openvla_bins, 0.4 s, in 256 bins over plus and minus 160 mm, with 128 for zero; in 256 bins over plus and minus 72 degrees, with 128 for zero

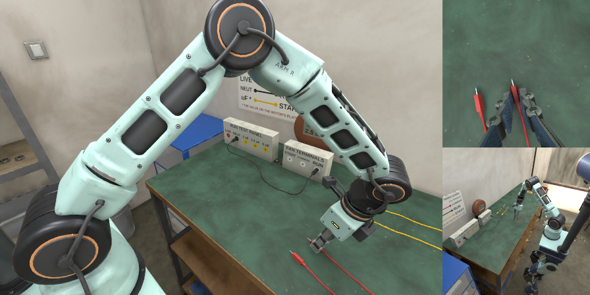R 263 256 587, -10 71 69, 84 -31 44, 13. Base. Camera 558, -7 -86 -50

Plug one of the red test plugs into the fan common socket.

127 110 118 128 129 128 0 128 128 128
